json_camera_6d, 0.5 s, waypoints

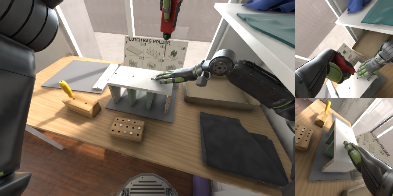R 128 -37 523, -9 62 78, -79 -53 33, 29, tips 55 104 75, 27 143 97, 4 153 102, -18 145 98, -39 120 89. L 71 -262 341, 1 69 73, -55 61 -57, 36, tips 19 -22 124, 21 -73 126, 5 -72 125, -13 -66 121, -27 -68 109. Base. Head 0 47. Camera 524, 0 -68 -74
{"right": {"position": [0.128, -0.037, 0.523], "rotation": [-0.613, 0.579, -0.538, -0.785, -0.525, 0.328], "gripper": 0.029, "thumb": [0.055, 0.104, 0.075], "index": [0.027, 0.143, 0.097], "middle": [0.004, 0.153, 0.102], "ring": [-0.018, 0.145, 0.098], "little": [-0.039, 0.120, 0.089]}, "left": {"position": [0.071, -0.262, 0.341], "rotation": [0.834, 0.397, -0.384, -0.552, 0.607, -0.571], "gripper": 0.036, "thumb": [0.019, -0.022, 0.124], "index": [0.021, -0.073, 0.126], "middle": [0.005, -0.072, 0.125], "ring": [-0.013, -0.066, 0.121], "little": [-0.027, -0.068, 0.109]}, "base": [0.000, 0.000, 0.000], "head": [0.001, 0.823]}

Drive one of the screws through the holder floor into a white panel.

{"right": {"position": [0.128, -0.037, 0.523], "rotation": [-0.613, 0.580, -0.537, -0.785, -0.525, 0.328], "gripper": 0.029, "thumb": [0.055, 0.104, 0.075], "index": [0.027, 0.143, 0.098], "middle": [0.004, 0.153, 0.102], "ring": [-0.018, 0.144, 0.098], "little": [-0.039, 0.123, 0.085]}, "left": {"position": [0.071, -0.264, 0.340], "rotation": [0.834, 0.398, -0.383, -0.552, 0.608, -0.570], "gripper": 0.021, "thumb": [0.021, -0.055, 0.112], "index": [0.020, -0.054, 0.121], "middle": [0.004, -0.061, 0.121], "ring": [-0.012, -0.062, 0.120], "little": [-0.027, -0.068, 0.109]}, "base": [0.000, 0.000, 0.000], "head": [-0.001, 0.822]}
